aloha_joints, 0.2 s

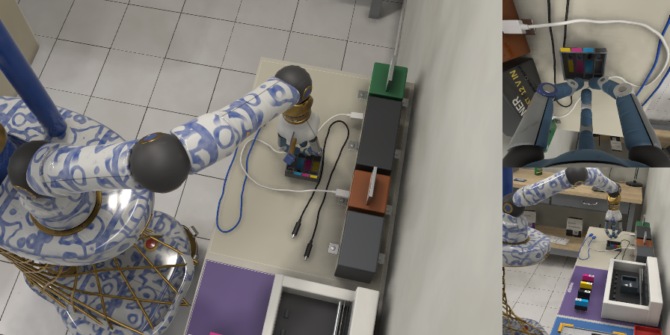R joints -2 54 60 90 -57 64 -85, 483 332 69, 11 2 -99, -94 32 -10, 10, tips 0 -13 146, 11 6 146, -11 7 146. Torso joints 507. Base. Camera 679 -269 1303, -21 37 -90, 91 41 -4
[-0.037, 0.949, 1.051, 1.571, -0.994, 1.109, -1.479, 0.07, 0.000, -0.013, 0.146, 0.011, 0.006, 0.146, -0.011, 0.007, 0.146, 0.507, 0.000, 0.000, 0.000]

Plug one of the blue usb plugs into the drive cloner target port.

[0.092, 0.999, 1.113, 1.604, -0.977, 1.045, -1.574, 0.07, 0.000, -0.013, 0.146, 0.011, 0.006, 0.146, -0.011, 0.007, 0.147, 0.507, 0.000, 0.000, 0.000]
